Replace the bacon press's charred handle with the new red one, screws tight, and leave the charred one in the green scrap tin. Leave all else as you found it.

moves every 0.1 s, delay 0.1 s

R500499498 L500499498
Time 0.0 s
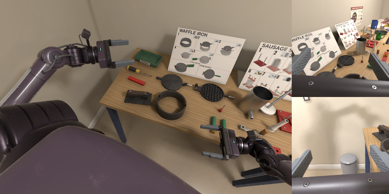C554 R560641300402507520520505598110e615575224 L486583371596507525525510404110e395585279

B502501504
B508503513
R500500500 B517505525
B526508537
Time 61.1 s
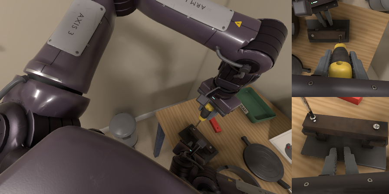C553 R555655298548568555575501434014e605587231 L555606311500600500449500586032e487516330

hold
L499494500
L499488499e497488494
L503486494500503500500e501482489
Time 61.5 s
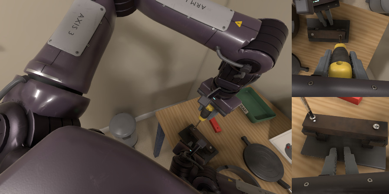C553 R555654298548569555575501434014e605587231 L554605311500600500449500586032e486513329

L508487487500506500500e508486488
L515489478500509500500e516491486
L520493471500512500500e523495484
L522499468500513500500e526499483
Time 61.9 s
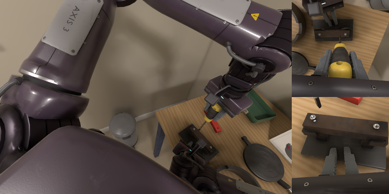C553 R555654298548568555575501434014e605587231 L558600305500600500456500590032e489509325

L520505470500513500500e525502484
L515508477500510500500e520504487
L509508486500510499500e513503492
L504505495499525499500e505497494
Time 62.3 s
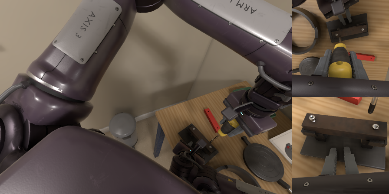C553 R554654298548568555575501434014e605587231 L566601293499600501473499596032e500509318

L500501500499543500500e500494495
L499499502500551500500
L499499501500552500500
L500499501500552500500
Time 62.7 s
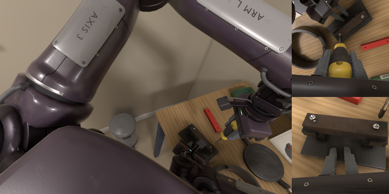C553 R555654298548568555575501434014e605587231 L568603292500600500528500596032e501507315

L500500500500553500500e500487487
L500500500501553500500
L500499501500553500500
L501499501500552500500e500488486
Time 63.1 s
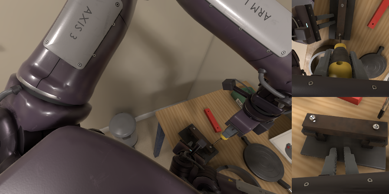C553 R555654298548568555575501434014e605587231 L568602292500600500593500537032e500500309

L501499500500552499500
L500500499500553500500
L500500499500553500500e501489483
L500499500500553500500
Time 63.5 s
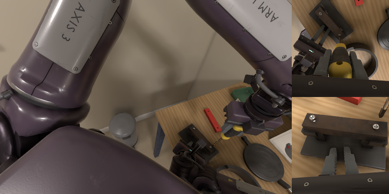C553 R555654298548568555575501434014e605587231 L569603292500600500591500459032e500495302

L500499500500553500500
L500499500500552500500e501498495
L499500499500552500500e501501501
L499500499500552500500e500501501
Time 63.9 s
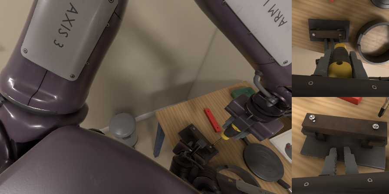C553 R555654298548568555575501434014e605587231 L569602292500600500543501410032e500493298

L499500499500553500500e500500499
L499499499500553500500e500500500
L498499499500553500500e501501501
L498499499500553500500e501500500
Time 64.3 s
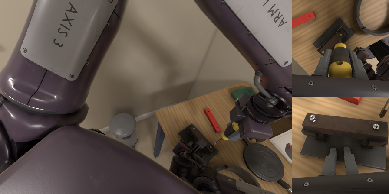C553 R555654298548568555575501434014e605587231 L569603291500600500465500407032e500493298

L498500500500553501500e501500499
L498500500500552501500e501501500
L498500500500553500500e500501501
L498499500500553500500e499500500
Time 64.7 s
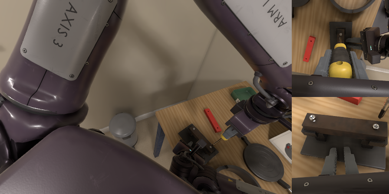C553 R555654298548568555575501434014e605587231 L568603291500600500405500470032e500493298

L498499501500549500500e500500500
L499500500500531500500
L499500500
hold
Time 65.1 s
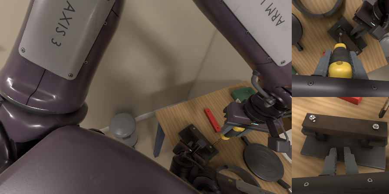C553 R555654298548568555575501434014e605587231 L568603291500600500403500526032e500492298

L499499500500500500500
L499500500
L499505499
L499510498
L499512499
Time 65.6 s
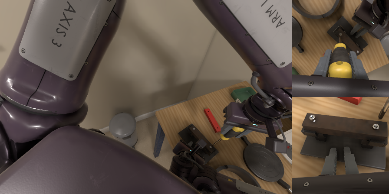C553 R555654298548568555575501434014e605587231 L568604291500600500404500527032e501493298

L499510500500497500500
L499505500500478500500
L499504500499458499500
L500504501499449499500
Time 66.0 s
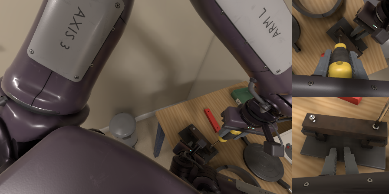C553 R555654298548568555575501434014e605587232 L568607291500600501401500513032e502495299

L500504501499447500500
L500504501499446500500
L499503500499446500500
L499503500499446499500
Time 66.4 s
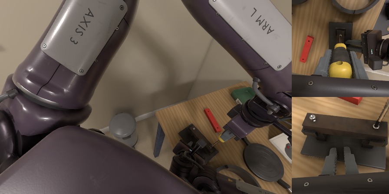C553 R555654298548568555575501434014e605587231 L568607291500600501420500439032e503500307

L499503500499447499500
L499503500499447500500
L499503501499446500500
L499503500499447500500e501515511
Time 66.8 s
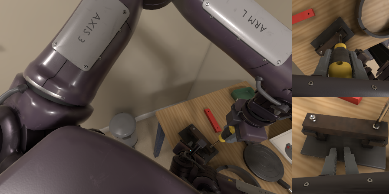C553 R555654298548568555575501434014e605587231 L569607291500600501489501401032e503507313

L499503500499447500500
L499503500499447499500
L498503500499446499500
L499503500499447500500e501512507
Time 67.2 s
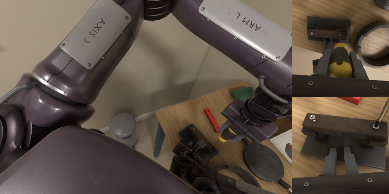C553 R555654298548568555575501434014e605587231 L568607292500600501564501423032e503512318

L499503500499447500500e501504502
L499503499500447500500e500500500
L499503499500447500500e500502501
L499503499500446500500e500502501
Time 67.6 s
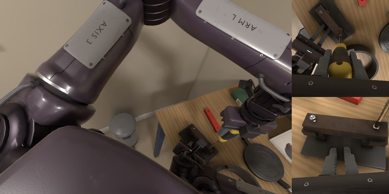C553 R555654298548568555575501434014e605587231 L568607292500600500600500493032e503515319

L499503500499446500500e500503502
L499503500499447499500e500502502
L499503499500447499500e500502502
L499503499500447500500e501500499
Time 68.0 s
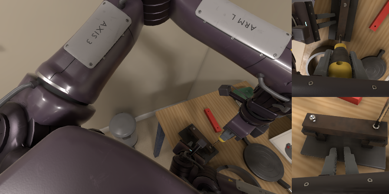C553 R555654298548568555575501434014e605587231 L568607292500600500574500567032e503515320

L499503499500447500500e501503501
L499503499500447500500e500501500
L499503500499450500500e500503501
L499503500499469500500
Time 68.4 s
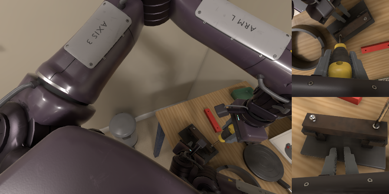C553 R555654298548568555575501434014e605587231 L568607291500600501503499600032e503515319

L499503500500489500500
hold
hold
L499499500500504500500
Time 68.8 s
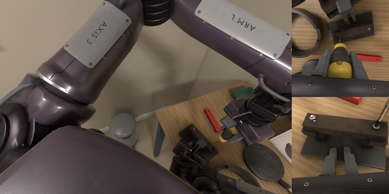C553 R555654298548568555575501434014e605587231 L568607291500600500476500597032e503515320

L499495500500511500500
L499494501500528500500
L499497501500545500500e499486492
L500499500500553500500
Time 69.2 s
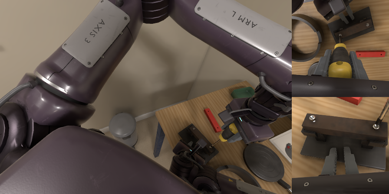C553 R555654298548569555575501434014e605587231 L567605291500600500497500600032e502513319

L500499500500554500500
L500500501500554500500e499486489
L500500501500554500500
L500499501500554500500
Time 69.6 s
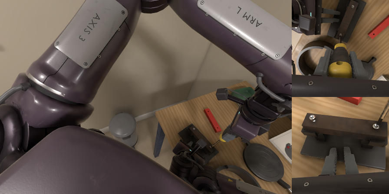C553 R555654298548568555575501434014e605587231 L568606291500600500578500563032e501505313

L500499501500554500500e500486486
L500499500500555500500
L500499499500555500500
L501500500500554500500
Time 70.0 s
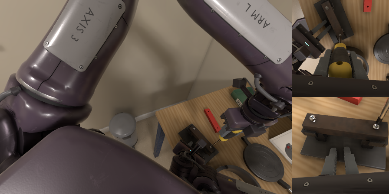C553 R555654298548569555575501434014e605587231 L568605292500600500600500495032e501501309

L500500500500554500500e501488483
L500499500500554499500
L500499499500554500500
L499500499500554500500e501497493
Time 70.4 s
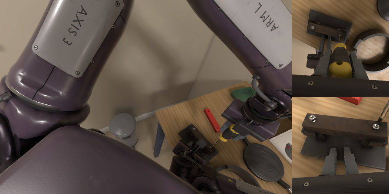C553 R555654298548569555575501434014e605587231 L568605291500600500556500417032e501495300

L499500499500554500500e501500499
L499500500500554500500e501502502
L499499500500555500500e501502503
L499499499500555500500e500502502
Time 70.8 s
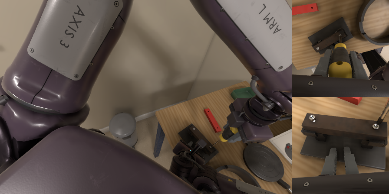C553 R555654298548569555575501434014e605587231 L568606291500600500477500403032e501495300

L499499499500554500500e501501499
L499500499500554500500e501500499
L498500500500552500500e501501501
L498503500500540501500
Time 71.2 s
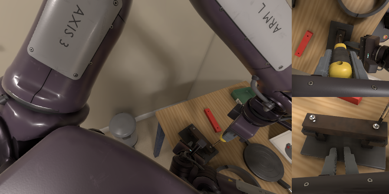C553 R555654298548568555575501434014e605587231 L568606291500600500413500451032e501495300

L499506500500522500500e504507505
L500504500500490500500e502513516
L500502501499462500500
L500501501499449499500
